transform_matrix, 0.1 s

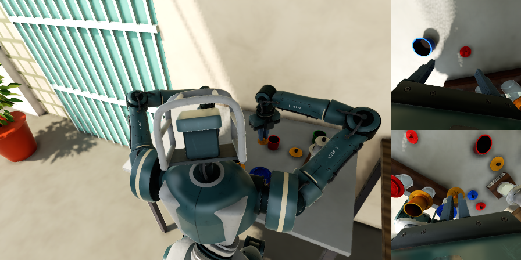R 380 -129 224, 1 -1 -100, 58 -81 1, 11. L 479 135 134, -1 0 -100, -57 -82 0, 96. Base. Camera -374 -168 964, 68 30 -67, 30 -95 -13
right matrix: 0.814 0.580 0.006 0.380 0.581 -0.814 -0.006 -0.129 0.001 0.008 -1.000 0.224; gripper: 0.011
left matrix: 0.823 -0.569 -0.006 0.479 -0.569 -0.823 -0.002 0.135 -0.004 0.005 -1.000 0.134; gripper: 0.096
base: 0.000 0.000 0.000

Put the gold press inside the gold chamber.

right matrix: 0.814 0.580 0.003 0.341 0.580 -0.814 -0.002 -0.089 0.001 0.003 -1.000 0.229; gripper: 0.008
left matrix: 0.832 -0.554 -0.005 0.508 -0.554 -0.832 -0.002 0.170 -0.004 0.005 -1.000 0.120
